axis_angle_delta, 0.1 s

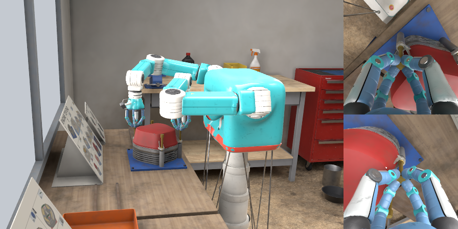R 468 -90 976, 0 1 -100, 5 -100 -1, 7, tips 0 -11 122, 11 0 123, 0 10 122, -10 0 122. L 269 -27 976, 1 0 -100, -8 100 0, 7, tips 0 9 122, 10 0 122, 0 -11 123, -11 0 122. Base. Camera 600 1528 1469, -18 -95 -26, -98 17 3

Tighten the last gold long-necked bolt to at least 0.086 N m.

right position: 0.0 0.0 0.0; rotation: -0.08 -0.04 -1.00 5.3; gripper: 0.0; thumb: 0.0 2.3 -1.6; index: -3.4 -0.1 -2.9; middle: 0.0 -3.0 -2.4; ring: 3.3 -0.1 -3.0
left position: 0.0 0.0 0.0; rotation: 0.12 -0.04 -0.99 0.2; gripper: 0.0; thumb: 0.0 -2.4 -1.8; index: -3.2 0.0 -2.8; middle: 0.0 3.5 -3.0; ring: 3.2 0.0 -2.7
base: 0.0 0.0 0.0
